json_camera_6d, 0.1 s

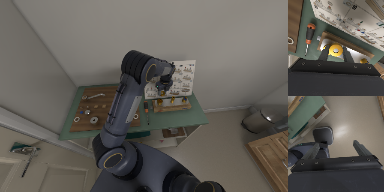R 470 106 294, 0 62 78, 90 34 -27, 110. L 138 -21 773, 0 61 79, 90 -35 28, 42. Base. Head 25 52. Camera 1584, 0 -62 -78
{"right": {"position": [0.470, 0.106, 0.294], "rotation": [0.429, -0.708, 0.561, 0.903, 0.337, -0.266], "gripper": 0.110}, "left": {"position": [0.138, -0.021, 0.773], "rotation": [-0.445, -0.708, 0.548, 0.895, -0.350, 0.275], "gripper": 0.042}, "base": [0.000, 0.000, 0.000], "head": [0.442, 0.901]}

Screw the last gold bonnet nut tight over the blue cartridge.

{"right": {"position": [0.470, 0.106, 0.294], "rotation": [0.429, -0.709, 0.560, 0.903, 0.337, -0.265], "gripper": 0.110}, "left": {"position": [0.179, -0.025, 0.760], "rotation": [-0.675, -0.581, 0.455, 0.738, -0.533, 0.413], "gripper": 0.032}, "base": [0.000, 0.000, 0.000], "head": [0.442, 0.901]}
